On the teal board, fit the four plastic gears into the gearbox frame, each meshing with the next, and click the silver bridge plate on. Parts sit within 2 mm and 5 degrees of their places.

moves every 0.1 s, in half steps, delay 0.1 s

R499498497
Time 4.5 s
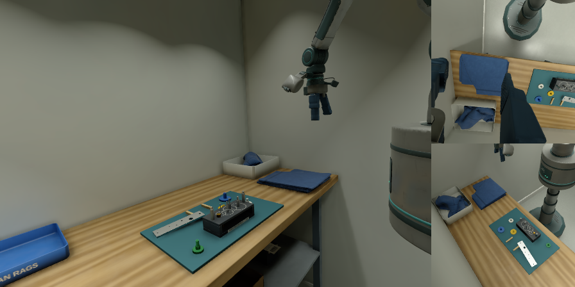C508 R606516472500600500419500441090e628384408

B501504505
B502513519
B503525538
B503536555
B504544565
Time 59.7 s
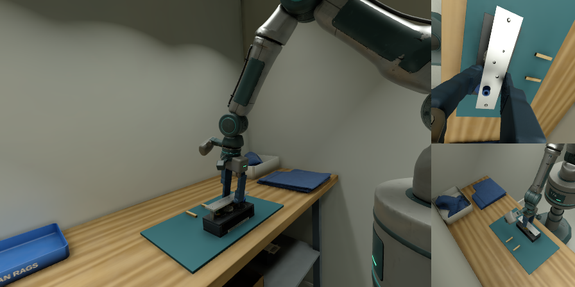C508 R505575423486598513431481570039e560434383

R499524497
R499516497
R499508497
R499500497
R499494497
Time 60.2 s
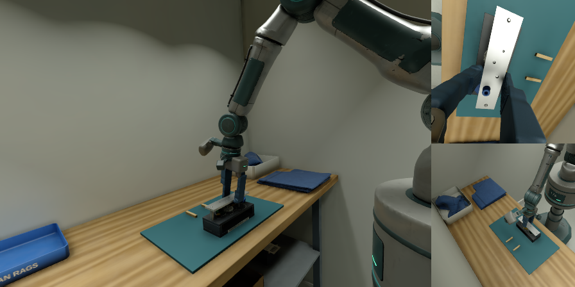C508 R505575423486598513431481570039e560434383

R499492497
hold
hold
R499494497500502500521
hold
hold
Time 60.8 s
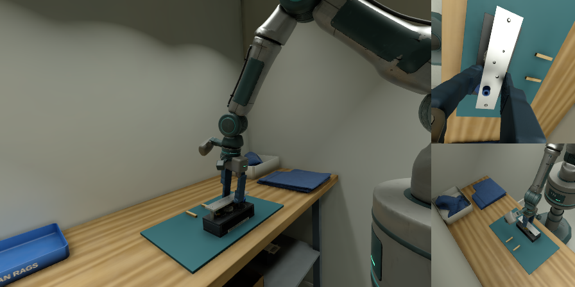C508 R505575423486598513431481570039e561434383

hold
hold
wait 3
R502498501
R499494502
R499476502
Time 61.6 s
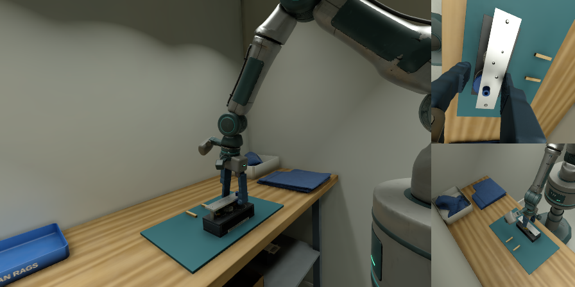C508 R505574423486598513431481570060e561434383

R500454500
R504428497
R507410494499500497500
R513402491494500493500
R519408487489500490500
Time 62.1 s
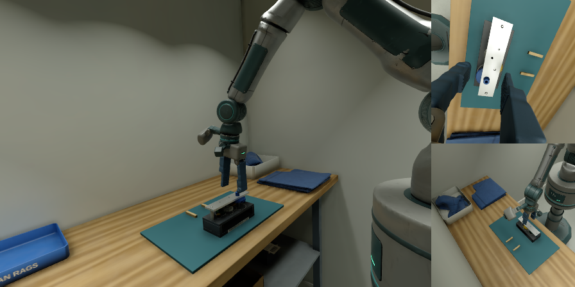C508 R505562423487598513431482570060e567428378

R523432484486500487500
R520454485488500488500
R513478491493500492500
hold
hold
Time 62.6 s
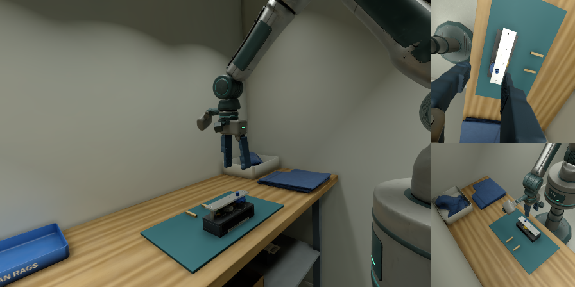C508 R509546420495600504430494571060e573422375

hold
hold
hold
hold
hold
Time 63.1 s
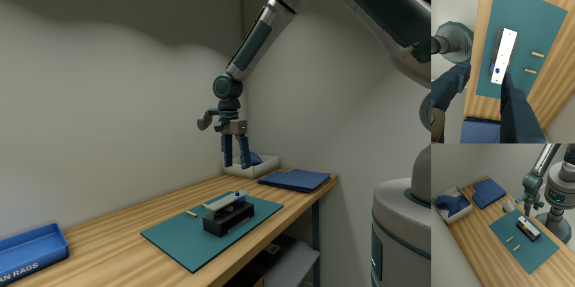C508 R509547420496600504430494571060e573422375

hold
hold
hold
hold
hold
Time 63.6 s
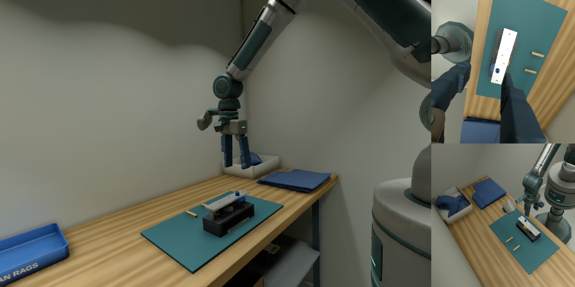C508 R509547420496600504430494571060e573422375

done
